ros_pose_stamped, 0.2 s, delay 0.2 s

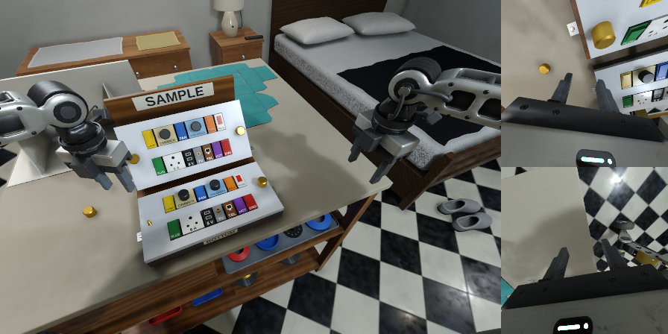R 420 -320 118, 0 0 -100, -96 -26 0, 62. L 463 244 99, 0 0 -100, -27 -96 0, 45. Base. Head -8 48. Camera 118 -11 504, 66 -9 -75, -14 -99 0
right_pose: {position: {x: 0.4201, y: -0.3198, z: 0.1182}, orientation: {x: 0.795, y: -0.607, z: -0.001, w: 0.001}}
right_gripper: {position: 0.0619}
left_pose: {position: {x: 0.4630, y: 0.2443, z: 0.0987}, orientation: {x: 0.991, y: -0.134, z: 0.000, w: 0.001}}
left_gripper: {position: 0.0450}
base: {forward: 0.0000, left: 0.0000, turn_left: 0.000}
head: {pan: -0.140, tilt: 0.844}

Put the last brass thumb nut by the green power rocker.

right_pose: {position: {x: 0.4201, y: -0.3199, z: 0.1180}, orientation: {x: 0.795, y: -0.607, z: -0.001, w: 0.001}}
left_pose: {position: {x: 0.4642, y: 0.3429, z: 0.0800}, orientation: {x: 0.991, y: -0.134, z: 0.000, w: 0.000}}
